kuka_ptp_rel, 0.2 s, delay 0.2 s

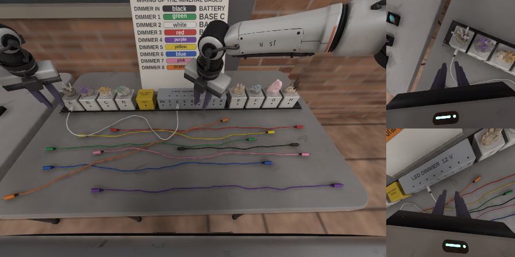R joints 104 14 -111 82 -87 65 100, 565 -29 116, 26 7 -96, -51 -83 -20, 26. L joints 89 60 -90 74 -107 84 48, 559 516 121, 16 26 -95, 57 -82 -13, 26. Torso joints 290. Base. Head 0 53. Camera 144 0 511, 61 0 -79, 0 -100 0

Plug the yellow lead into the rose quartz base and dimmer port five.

R: PTP_REL {A1 1.08, A2 3.12, A3 -1.47, A4 2.28, A5 0.06, A6 2.40, A7 5.84}
L: PTP_REL {A1 -0.49, A2 -0.10, A3 0.33, A4 2.99, A5 -0.59, A6 2.15, A7 10.89}
